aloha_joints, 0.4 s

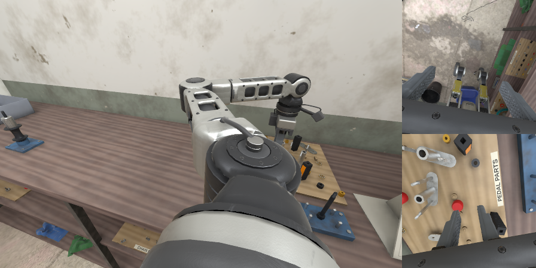R joints 91 59 86 99 89 93 27, -70 -613 123, 0 0 -100, 8 100 0, 29. L joints 137 21 -114 75 -48 97 -132, 452 108 357, 0 0 -100, 0 -100 0, 110. Torso joints 410. Base. Head -74 32. Camera 64 -86 455, 23 -82 -52, -96 -27 0
[2.383, 0.359, -1.986, 1.313, -0.830, 1.701, -2.300, 1.00, 1.591, 1.021, 1.505, 1.732, 1.551, 1.619, 0.466, 0.27, 0.410, 0.000, 0.000, 0.000, -1.299, 0.550]

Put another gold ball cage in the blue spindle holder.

[2.384, 0.359, -1.986, 1.313, -0.830, 1.701, -2.300, 1.00, 1.617, 1.310, 1.492, 1.553, 1.557, 1.602, 0.369, 0.27, 0.410, 0.000, 0.000, 0.000, -1.297, 0.550]
